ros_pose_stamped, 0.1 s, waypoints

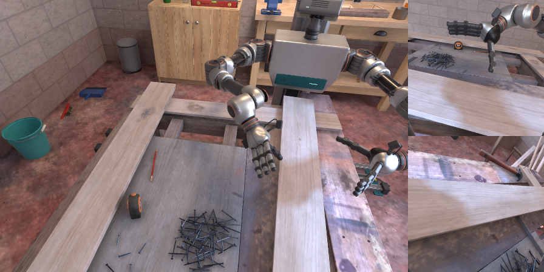R 843 -100 154, 54 65 -54, 82 -26 51, 126, tips 0 -102 125, 23 102 129, 0 102 129, -23 102 129. L 776 109 170, 16 -98 -15, -98 -17 5, 126, tips 0 103 125, 23 -103 129, 0 -103 129, -23 -103 129. Base. Camera 1408 -188 765, -71 -20 -67, -27 96 0
right_pose: {position: {x: 0.8429, y: -0.0996, z: 0.1536}, orientation: {x: -0.635, y: -0.605, z: -0.477, w: 0.056}}
right_gripper: {position: 0.1261}
right_thumb: {thumb_x: 0.0000, thumb_y: -0.1023, thumb_z: 0.1250}
right_index: {index_x: 0.0230, index_y: 0.1024, index_z: 0.1287}
right_middle: {middle_x: 0.0000, middle_y: 0.1024, middle_z: 0.1287}
right_ring: {ring_x: -0.0230, ring_y: 0.1024, ring_z: 0.1287}
left_pose: {position: {x: 0.7763, y: 0.1086, z: 0.1704}, orientation: {x: 0.591, y: -0.474, z: 0.486, w: 0.434}}
left_gripper: {position: 0.1261}
left_thumb: {thumb_x: 0.0000, thumb_y: 0.1028, thumb_z: 0.1250}
left_index: {index_x: 0.0230, index_y: -0.1026, index_z: 0.1285}
left_middle: {middle_x: 0.0000, middle_y: -0.1026, middle_z: 0.1285}
left_ring: {ring_x: -0.0230, ring_y: -0.1026, ring_z: 0.1285}
base: {forward: 0.0000, left: 0.0000, turn_left: 0.000}

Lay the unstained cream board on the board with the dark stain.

right_pose: {position: {x: 0.8088, y: -0.0990, z: 0.1409}, orientation: {x: -0.655, y: -0.548, z: -0.455, w: 0.252}}
right_thumb: {thumb_x: 0.0000, thumb_y: -0.1025, thumb_z: 0.1249}
right_index: {index_x: 0.0230, index_y: 0.1026, index_z: 0.1286}
right_middle: {middle_x: 0.0000, middle_y: 0.1026, middle_z: 0.1286}
right_ring: {ring_x: -0.0230, ring_y: 0.1026, ring_z: 0.1286}
left_pose: {position: {x: 0.7763, y: 0.1085, z: 0.1705}, orientation: {x: 0.588, y: -0.477, z: 0.489, w: 0.433}}
left_thumb: {thumb_x: 0.0000, thumb_y: 0.1029, thumb_z: 0.1248}
left_index: {index_x: 0.0230, index_y: -0.1028, index_z: 0.1284}
left_middle: {middle_x: 0.0000, middle_y: -0.1028, middle_z: 0.1284}
left_ring: {ring_x: -0.0230, ring_y: -0.1028, ring_z: 0.1284}
base: {forward: 0.0000, left: 0.0007, turn_left: 0.000}
